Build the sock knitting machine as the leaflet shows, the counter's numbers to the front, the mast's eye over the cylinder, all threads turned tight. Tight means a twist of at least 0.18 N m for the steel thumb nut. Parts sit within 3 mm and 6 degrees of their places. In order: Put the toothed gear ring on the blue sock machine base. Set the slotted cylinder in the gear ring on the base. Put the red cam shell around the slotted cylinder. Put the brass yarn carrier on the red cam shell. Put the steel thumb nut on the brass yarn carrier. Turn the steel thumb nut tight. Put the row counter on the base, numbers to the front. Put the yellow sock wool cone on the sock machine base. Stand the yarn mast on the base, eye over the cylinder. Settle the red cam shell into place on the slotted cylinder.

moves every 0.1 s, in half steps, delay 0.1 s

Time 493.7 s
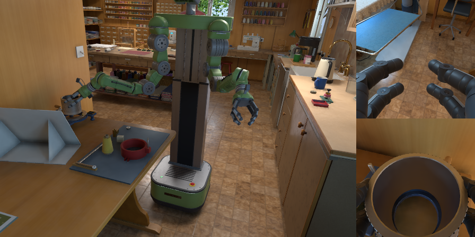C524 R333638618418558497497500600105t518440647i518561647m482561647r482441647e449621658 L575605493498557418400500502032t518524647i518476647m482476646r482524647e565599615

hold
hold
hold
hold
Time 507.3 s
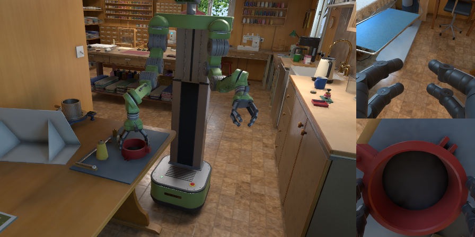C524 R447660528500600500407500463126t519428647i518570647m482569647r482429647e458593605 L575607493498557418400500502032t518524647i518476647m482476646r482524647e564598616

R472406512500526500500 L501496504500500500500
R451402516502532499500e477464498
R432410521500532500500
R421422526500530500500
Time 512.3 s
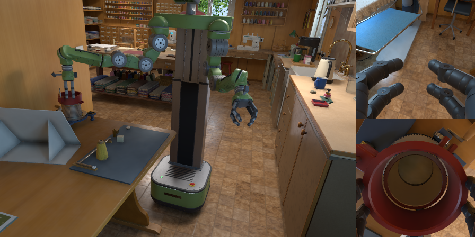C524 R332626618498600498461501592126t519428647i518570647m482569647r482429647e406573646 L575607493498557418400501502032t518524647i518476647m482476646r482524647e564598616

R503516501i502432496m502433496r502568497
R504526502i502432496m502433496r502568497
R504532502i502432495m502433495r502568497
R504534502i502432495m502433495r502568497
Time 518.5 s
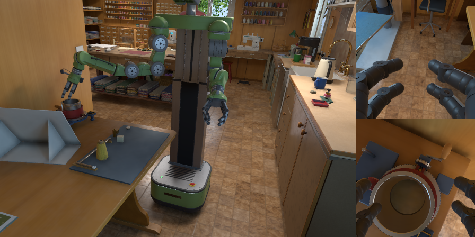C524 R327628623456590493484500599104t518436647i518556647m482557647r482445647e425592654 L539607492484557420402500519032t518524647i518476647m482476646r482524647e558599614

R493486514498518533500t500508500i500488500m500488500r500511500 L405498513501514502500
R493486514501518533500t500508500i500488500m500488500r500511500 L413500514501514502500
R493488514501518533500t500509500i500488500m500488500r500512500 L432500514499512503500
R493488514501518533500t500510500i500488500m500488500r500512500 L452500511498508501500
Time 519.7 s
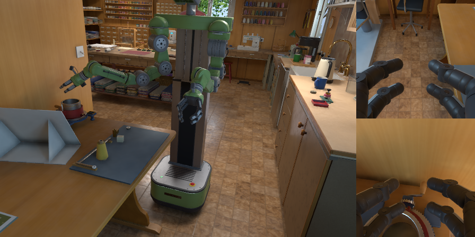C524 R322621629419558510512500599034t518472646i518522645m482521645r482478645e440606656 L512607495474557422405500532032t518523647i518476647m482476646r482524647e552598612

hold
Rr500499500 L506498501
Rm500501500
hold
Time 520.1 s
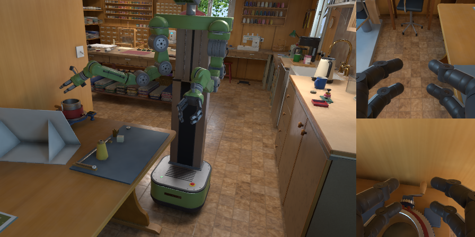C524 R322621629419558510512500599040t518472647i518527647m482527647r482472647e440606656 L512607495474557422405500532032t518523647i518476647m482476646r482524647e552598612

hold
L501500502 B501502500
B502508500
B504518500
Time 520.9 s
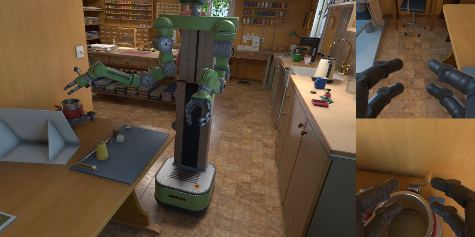C524 R333621623419558510512500599040t518472647i518528647m482528647r482472647e449606650 L523607489474557422405500532032t518523647i518476647m482476646r482524647e561599607

B515558499
L501498502 B516563499
B517568500
B517570500
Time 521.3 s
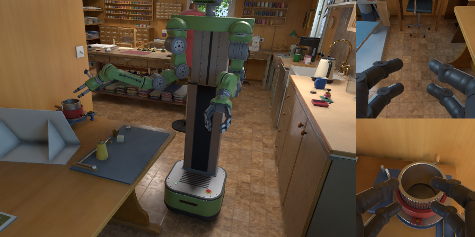C524 R354622609419558510512500599040t518472647i518528647m482528647r482472647e469606637 L543607475474557422405500532032t518523647i518476647m482476646r482524647e581599594

B517571500
B517571499
B517569500
B517566500
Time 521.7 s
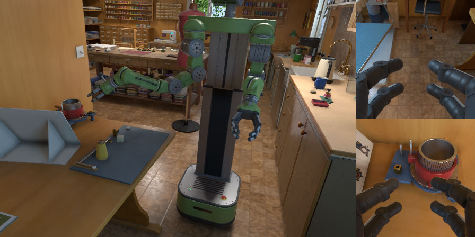C524 R380621593419558510512500599040t518472647i518528647m482528647r482472647e494606622 L569607459473557422405500532032t518523647i518476647m482476646r482524647e606599578

B516562500
B514557499
B512549500
B510541500
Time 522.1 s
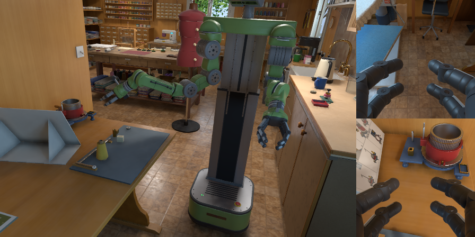C524 R401621579419558510512500599040t518472647i518528647m482528647r482472647e516606607 L591607444473557423405500532032t518523647i518476647m482476646r482524647e629599563

B508533500
B506525499
B504515500
hold
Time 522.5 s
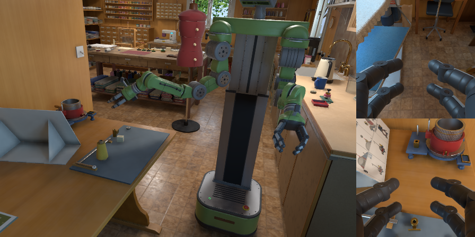C524 R412621573419557510512500599040t518472647i518528647m482528647r482472647e529606599 L602607438473557422405500533032t518523647i518476647m482476646r482524647e641599555

hold
hold
hold
hold
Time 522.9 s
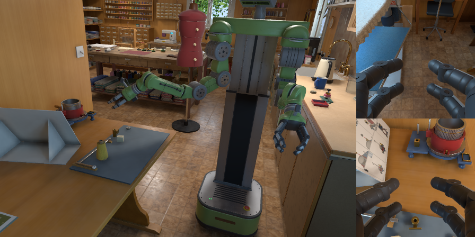C524 R412622573419558510512500599040t518472647i518528647m482528647r482472647e530606598 L601607438474557422405500532032t518523647i518476647m482476646r482524647e642599554

hold
hold
hold
hold
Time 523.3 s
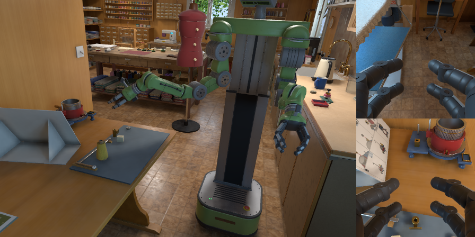C524 R412621572419558510512500599040t518472647i518528647m482528647r482472647e530606598 L602607437473557422405500532032t518523647i518476647m482476646r482524647e642599554

R499522503e504496502 Le501490502
R498548501
R497572499
R496584498
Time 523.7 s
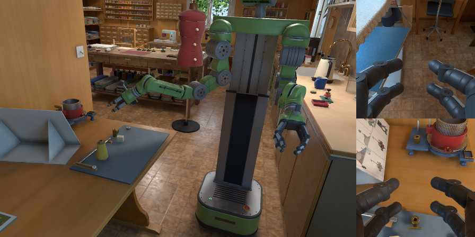C524 R412628572419558510512500599040t518472647i518528647m482528647r482472647e531605599 L602607438474557422405500532032t518523647i518476647m482476646r482524647e642597555

R496582498
R496576498
R497560499
R498542501
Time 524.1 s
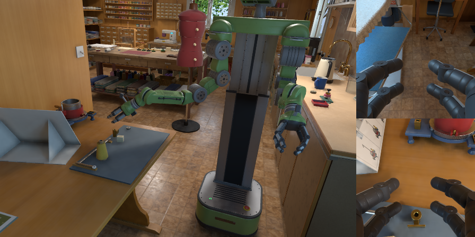C524 R410645572419558510512500599040t518472647i518528647m482528647r482472647e531610599 L602607437473557422405500532032t518523647i518476647m482476646r482524647e642597555

R501520502
hold
R503498501
hold
hold
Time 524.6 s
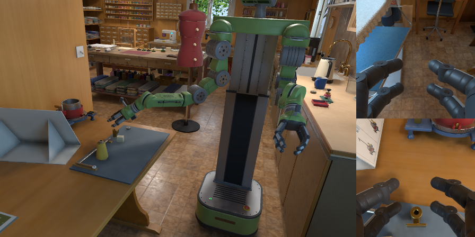C524 R410649571419558510512500599040t518472647i518528647m482528647r482472647e531611599 L602607438474557422405500532032t518523647i518476647m482476646r482524647e642597555

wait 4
R503512501499502503500
R503528501
R503538501
R500536500500502500500
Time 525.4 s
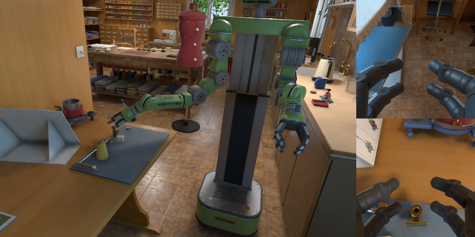C524 R410653571418557511513500599040t518472647i518528647m482528647r482472647e531612599 L602607438473557422405500532032t518523647i518476647m482476646r482524647e642597555

R503532501
R503526501
R503520501
R501514502
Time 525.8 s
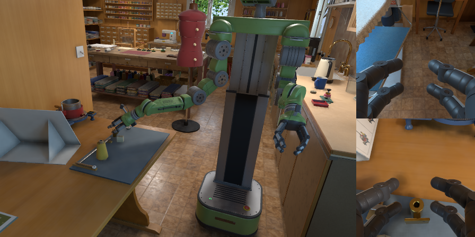C524 R410659571419557511514500599040t518472647i518528647m482528647r482472647e530613598 L602607438474557422405500532032t518523647i518476647m482476646r482524647e642597555

R503508501
hold
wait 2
Rm500490501r500511501
Rm500481494r500519494
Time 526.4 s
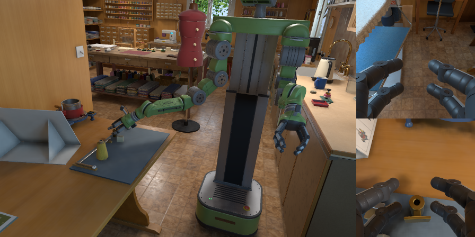C524 R410661571419557511514500599040t518472647i518528647m482528647r482472647e530614598 L602607438474557422405500532032t518523647i518476647m482476646r482524647e642597555

Rm500481494r500519494
Rm500481493r500519493
Rm500482492r500518492
Rm500482491r500518491
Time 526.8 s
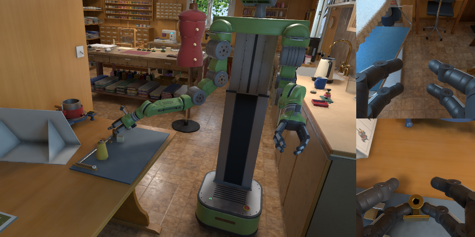C524 R410661571419557511514500599040t518472647i518528647m482514644r482487644e530614598 L602607438474557422405500532032t518523647i518476647m482476646r482524647e642597555

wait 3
R501484502m500483492
R501466502500498500500
R503440501498488501500
R509424499500478500500
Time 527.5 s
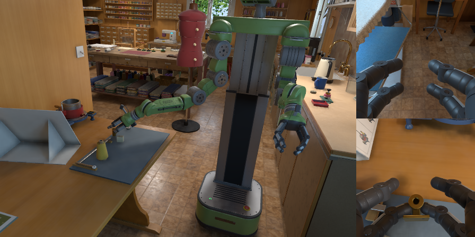C524 R410658571419557511513500599040t518472647i518528647m482513643r482487643e530613598 L602607438474557422405500532032t518523647i518476647m482476646r482524647e642597555

R513408494500466500500
R517404486500460500500
R525412476500456500500
R531424467500456500500
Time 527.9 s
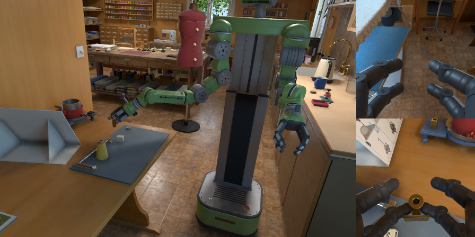C524 R412642569418557493492500600040t518472647i518528647m482513643r482487643e535610602 L602607438474557422405500532032t518523647i518476647m482476646r482524647e642597555

R538436460500454500500
R542446455500454500500
R549456451499454498500
R555464446499454498500
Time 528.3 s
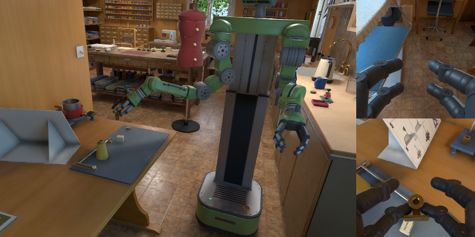C524 R419628561424557469462500592040t518472647i518528647m482513643r482487643e538608605 L602607438474557422405500532032t518523647i518476647m482476646r482524647e642597555

R560472443499454498500
R564476441500454500500
R567478441499454498500
R569480442499454498500
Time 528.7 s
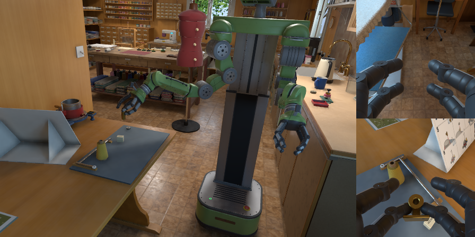C524 R431622548438558447435500576040t518472647i518528647m482513643r482487643e541606606 L602607438474557422405500532032t518523647i518476647m482476646r482524647e642597555

R572480442499454498500
R573478444500454500500
R571474448499456498500
R566472451499456498500
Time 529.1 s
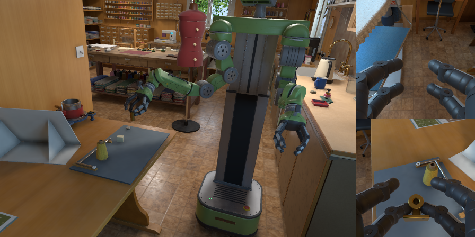C524 R446618536457558430415500552040t518472647i518528647m482513643r482487643e542605606 L602607438474557422405500532032t518523647i518476647m482476646r482524647e642597555

R555472461499462498500
R542476472501470497500
R524484486501482497500
hold
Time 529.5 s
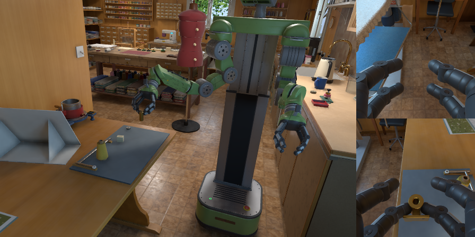C524 R458613528477558422404500529040t518472647i518528647m482513643r482487643e540603604 L602607438474557422405500532032t518523647i518476647m482476646r482524647e642597555

hold
R501498502
hold
B499497500
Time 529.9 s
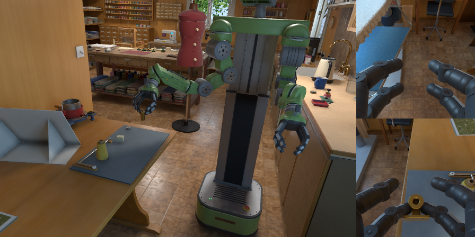C524 R459612527480558421403501525040t518472647i518528647m482513643r482487643e539602604 L602607438474557422405500532032t518523647i518476647m482476646r482524647e642597555

B499491500
B498484500
B496477500
R495502503500500500500 B495471500
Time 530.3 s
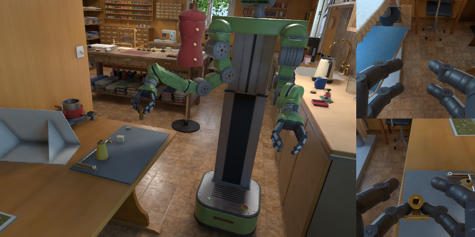C524 R456612528480558421403500525040t518472647i518528647m482513643r482487643e536602605 L599607439473557422405500532032t518523647i518476647m482476646r482524647e640597556

R496500505 B494465500
B494459500
B492454501
B492449501
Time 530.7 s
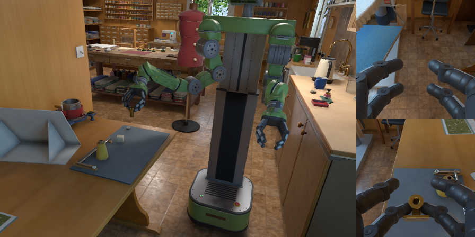C524 R442612536480558421403500525040t518472647i518528647m482513643r482487643e524602612 L585607447473557422405500532032t518523647i518476647m482476646r482524647e627597563

B491444500
B490440500
B489437500
B489435501
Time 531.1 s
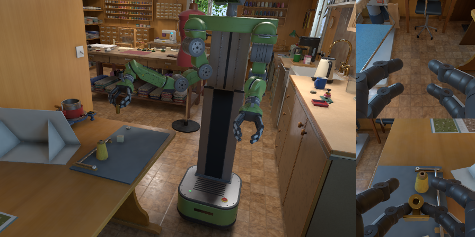C524 R421612547480558421403500525040t518472647i518528647m482513643r482487643e504602622 L564607458474557422405500532032t518523647i518476647m482476646r482524647e607597574

B489433500
B489431500
B489430500
B489430501
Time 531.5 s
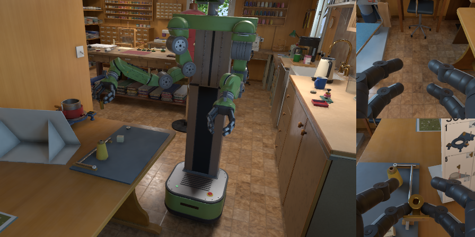C524 R396612560480558421403500525040t518472647i518528647m482513643r482487643e479602636 L539607471474557422405500532032t518523647i518476647m482476646r482524647e583597587

B489431501
B489432500
B489434500
B490437500
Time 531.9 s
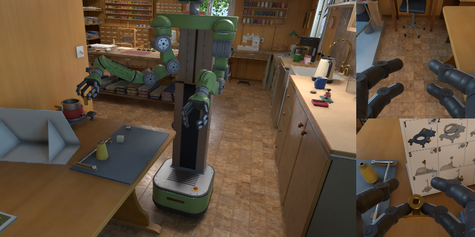C524 R370613573480558421403501525040t518472647i518528647m482513643r482487643e453602649 L514607484474557422405500532032t518523647i518476647m482476646r482524647e557597600

B490440501
B491444500
B491448500
B492452500
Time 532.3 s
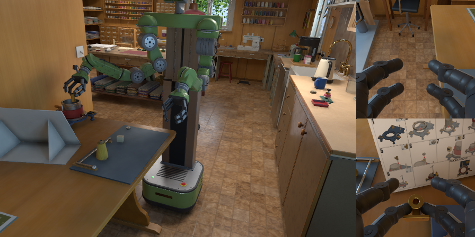C524 R349613584480558421403501525040t518472647i518528647m482513643r482487643e431602661 L492607496474557422405500532032t518524647i518476647m482476646r482524647e535597612

B493457501
B494464500
B495470500
B496476500
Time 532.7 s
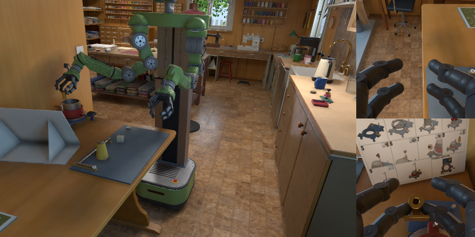C524 R334613593480558421403501525040t518472647i518528647m482513643r482487643e415602669 L477607504474557422405500532032t518524647i518476647m482476646r482524647e519597620

B498482500
B499489500
hold
hold
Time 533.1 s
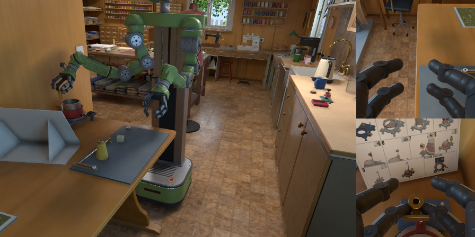C524 R328613595480558421403501525040t518472647i518528647m482513643r482487643e408602673 L471607507474557422405500532032t518523647i518476647m482476646r482524647e512597624

hold
hold
hold
hold
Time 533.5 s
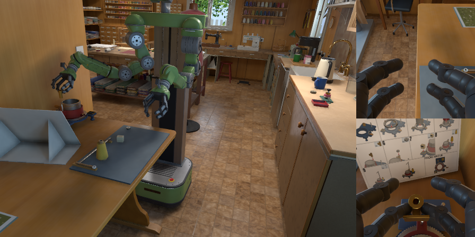C524 R329612595480558421403500525040t518472647i518528647m482513643r482487643e408602673 L472607506474557422405500532032t518523647i518476647m482476646r482524647e512597624

hold
hold
hold
R498510508502502499500
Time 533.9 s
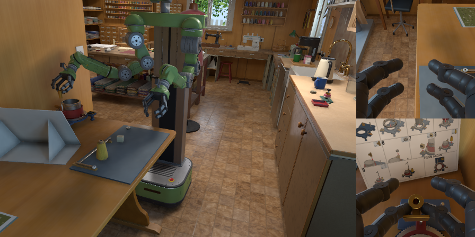C524 R328613595480558421403501525040t518472647i518528647m482513643r482487643e408602673 L472607507474557422405500532032t518523647i518476647m482476646r482524647e512597624

R492524517
R491530516502502499500
R495526511
R501520504
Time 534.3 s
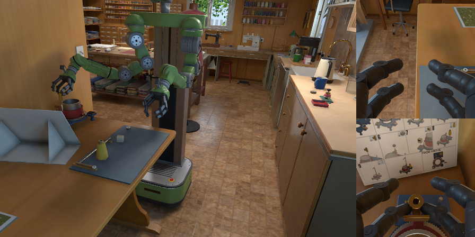C524 R327617597480559422403501526040t518472647i518528647m482513643r482487643e408603673 L472607507474557422405500532032t518523647i518476647m482476646r482524647e512597624

R504516502
R503512501
R503514501
R501524502
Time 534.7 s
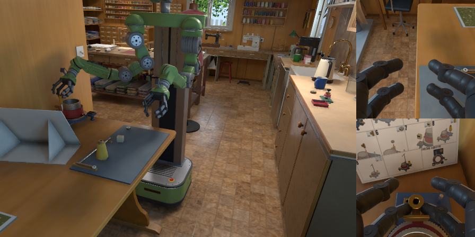C524 R326621597480559422403501526040t518472647i518528647m482513643r482487643e409604673 L472607507474557422405500532032t518523647i518476647m482476646r482524647e512597624

R502536503
R502540503
R501538502
R503532501
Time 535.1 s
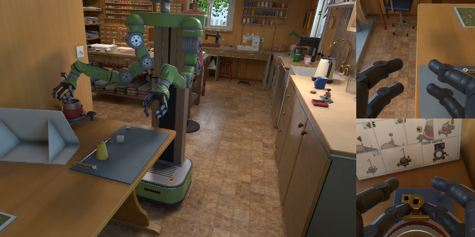C524 R326629597480559422403501526040t518472647i518528647m482513643r482487643e410606674 L472607507474557422405500532032t518523647i518476647m482476646r482524647e512597624

R503526501
R504520502
R502514503
hold
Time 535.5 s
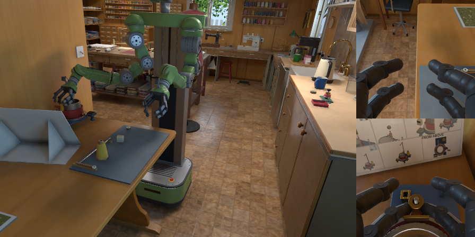C524 R327634597480559422403501526040t518472647i518528647m482513643r482487643e410608674 L472607507474557422405500532032t518523647i518476647m482476646r482524647e512597624

R501500502
hold
hold
Rm500503499r500497499
Rm500508498r500492498
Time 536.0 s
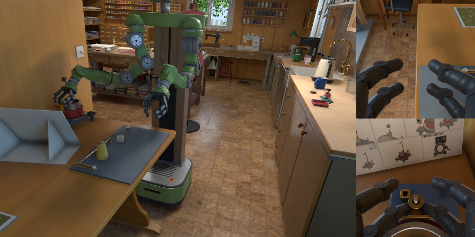C524 R326635598480559422403501526040t518472647i518528647m482513643r482487643e411608674 L472607507474557422405500532032t518523647i518476647m482476646r482524647e512597624

Rm500508498r500492498
Rm500509498r500491498
R503500501m500510502r500490502
Rm500506504r500494504
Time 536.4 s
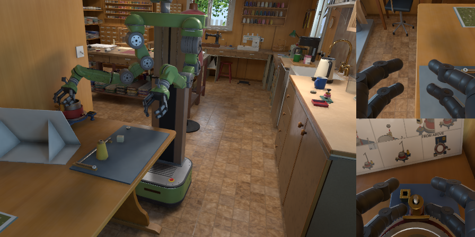C524 R326635597480559422403501526040t518472647i518528647m482521641r482479641e411608674 L472607507474557422405500532032t518523647i518476647m482476646r482524647e512597624

Rm500501504r500499504
Rm500499503r500500503
hold
hold
